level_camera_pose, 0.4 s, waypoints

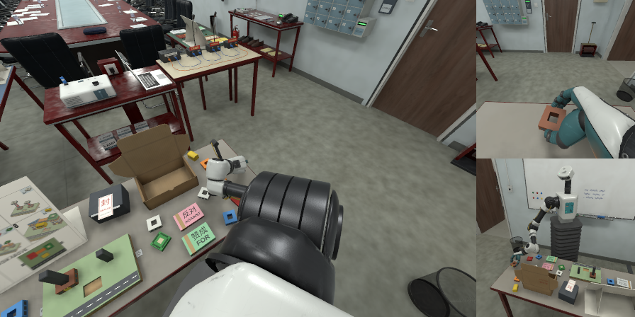R -18 671 568, -19 82 55, 94 0 33, 45, tips 15 18 124, 24 77 125, 7 78 125, -10 41 56, -22 41 51. Base. Head -65 48. Camera 729, 0 75 67, 100 0 0
R495668392481582555594500533045t500500500i500500500m500500500r500500500l500500500 B500500500 E500500

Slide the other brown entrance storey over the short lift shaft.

R486664388478588543588498548030t503529492i499484497m499487497r499502500l500500499
